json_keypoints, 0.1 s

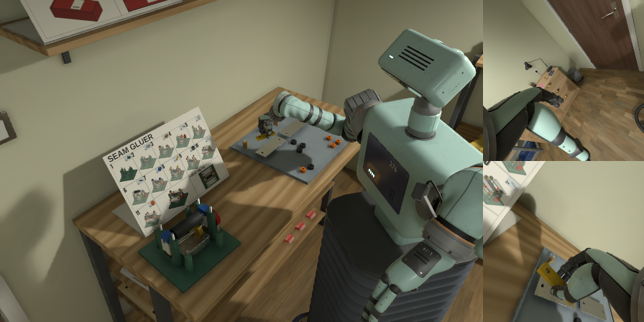R 226 -560 146, 0 -1 -100, 34 -94 1, 15, tips 12 24 105, 18 52 105, 3 52 105. L 317 391 476, 0 0 -100, -94 -34 0, 81, tips 13 10 103, 18 -89 104, 3 -90 105. Base. Camera 608 659 992, -18 -77 -61, -97 23 0
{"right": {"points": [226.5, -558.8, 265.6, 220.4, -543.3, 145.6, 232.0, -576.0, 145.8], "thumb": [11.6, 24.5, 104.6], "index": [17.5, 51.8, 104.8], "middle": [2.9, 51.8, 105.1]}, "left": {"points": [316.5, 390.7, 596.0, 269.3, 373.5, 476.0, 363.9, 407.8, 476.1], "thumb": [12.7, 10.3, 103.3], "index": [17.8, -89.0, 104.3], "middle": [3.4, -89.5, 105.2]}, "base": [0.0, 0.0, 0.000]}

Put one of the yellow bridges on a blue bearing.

{"right": {"points": [265.3, -525.0, 275.2, 260.4, -516.0, 155.2, 270.3, -533.8, 155.2], "thumb": [13.0, 43.5, 98.6], "index": [17.0, 41.3, 101.5], "middle": [3.4, 45.0, 102.7]}, "left": {"points": [316.6, 390.8, 596.0, 269.3, 373.5, 476.0, 363.9, 407.7, 476.0]}}
